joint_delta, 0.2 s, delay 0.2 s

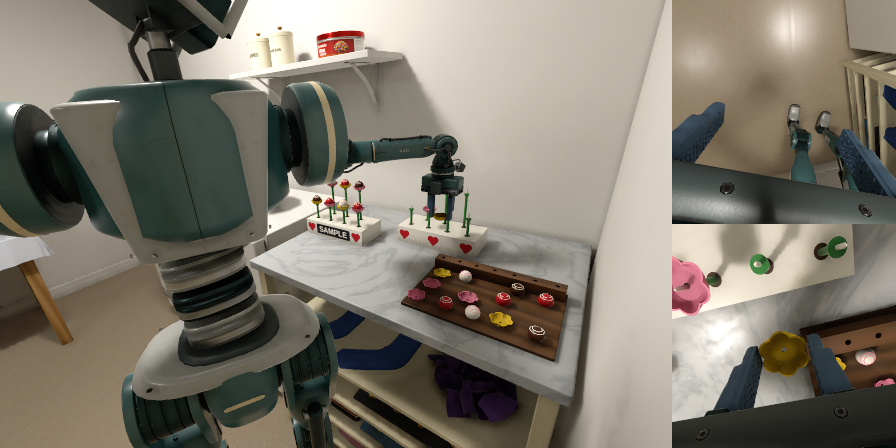R joints 72 23 97 92 -74 -91 -52, 202 -646 147, 0 0 -100, -89 -46 0, 45. L joints 82 58 -74 97 -93 100 -142, 473 317 269, 0 0 -100, 0 -100 0, 110. Torso joints 488. Base. Camera -513 -33 508, 87 -32 -38, -38 -92 -8

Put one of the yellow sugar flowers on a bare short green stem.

R540483439341472497680498 B500500500
